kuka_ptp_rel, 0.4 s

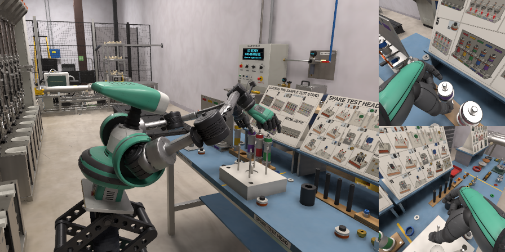R joints 145 37 -104 88 -106 90 -60, 671 -197 1080, 46 22 -86, 43 -90 0, 51, tips 15 1 125, 15 92 125, 6 43 74, -10 40 66, -21 39 59. L joints 109 10 -65 53 34 -90 104, 786 100 987, 43 -26 -87, -48 -87 2, 38, tips 15 -10 124, 15 -83 126, 6 -44 74, -10 -40 66, -22 -39 60. Torso joints 120. Base. Camera -129 -1199 1407, 38 89 -25, 92 -39 0

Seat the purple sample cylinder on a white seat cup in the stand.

R: PTP_REL {A1 -0.04, A2 0.03, A3 -0.01, A4 -0.04, A5 -0.01, A6 -0.05, A7 -0.04}
R: GRIP(51.6)
L: PTP_REL {A1 -0.16, A2 -0.16, A3 -0.04, A4 -0.19, A5 -0.13, A6 0.17, A7 0.08}
L: GRIP(36.7)
L: SET_thumb({thumb_x 0.3, thumb_y -2.7, thumb_z 0.0})
L: SET_index({index_x 0.0, index_y 2.5, index_z 0.0})
